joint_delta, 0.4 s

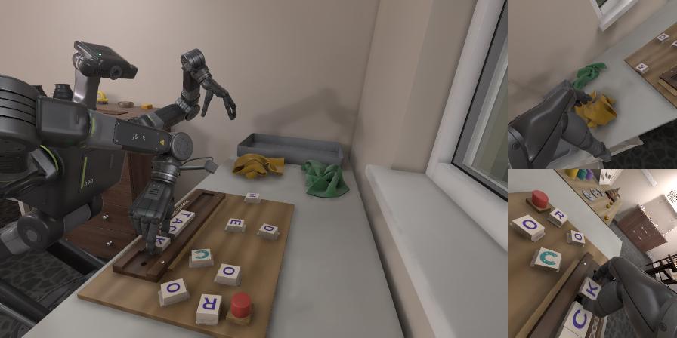R joints 148 32 -124 112 105 -104 154, 471 -230 37, -5 1 -100, 2 -100 -1, 19, tips 15 23 124, 14 69 126, 7 45 63, -10 43 56, -22 42 51. L joints 140 69 -66 114 96 -108 46, 426 317 242, 0 0 -100, -100 0 0, 96, tips 15 12 123, 21 -106 124, 4 -106 125, -13 -107 122, -28 -104 102. Torso joints 100. Base. Camera 757 -692 412, -16 93 -34, 98 19 6

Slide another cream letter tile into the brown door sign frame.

R502501502501503500499503t500497500i500502500m500500500r500500500l500500500 B500500500
